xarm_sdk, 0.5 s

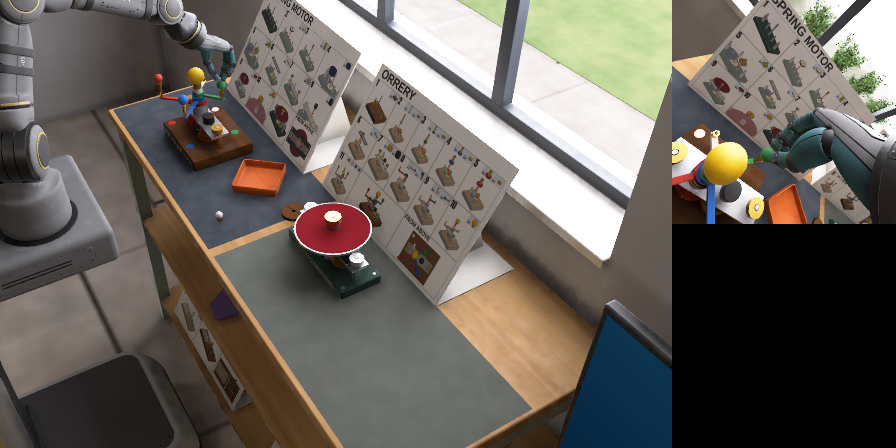R 531 192 180, 0 0 -100, 100 -6 0, 2, tips 13 31 104, 21 48 105, 5 45 105. Base. Camera 2 -1208 1043, 38 64 -66, 86 -51 0
arm.set_servo_cartesian([531.4, 192.4, 180.4, -179.8, 0.0, 86.6])
arm.set_gripper_position(22)
arm.move_thumb(13.0, 31.5, 104.5)
arm.move_index(20.5, 47.6, 105.2)
arm.move_middle(5.3, 44.7, 105.4)
base.move(0.0, 0.0, 0.0)

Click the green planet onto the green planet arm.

arm.set_servo_cartesian([531.5, 192.0, 169.7, -179.8, 0.0, 86.6])
arm.set_gripper_position(0)
arm.move_thumb(14.1, 44.0, 100.7)
arm.move_index(18.7, 39.7, 103.4)
arm.move_middle(4.4, 37.4, 102.6)
base.move(-0.1, 0.2, 0.0)
